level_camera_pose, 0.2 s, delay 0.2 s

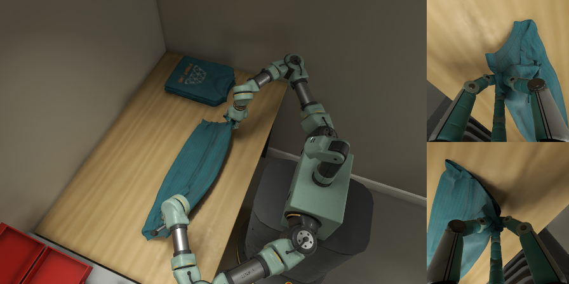R 71 1180 862, -13 99 5, 91 13 -40, 7, tips 0 -19 144, 8 -1 146, -8 -1 146. L -179 1181 364, -13 99 5, -91 -14 39, 6, tips 0 17 145, 8 -1 147, -7 1 146. Base. Camera 1297, -2 84 54, 100 3 0
R518795465487599505591513460007t500500500i500500500m500500500 L455795341487599505409486539006t500500500i500500500m500500500 B500500500

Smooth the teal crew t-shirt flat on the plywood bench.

R518777466479598508590522461029t500522487i464485468m536485467 L456777340479597509410477538034t500475485i463518466m536517466
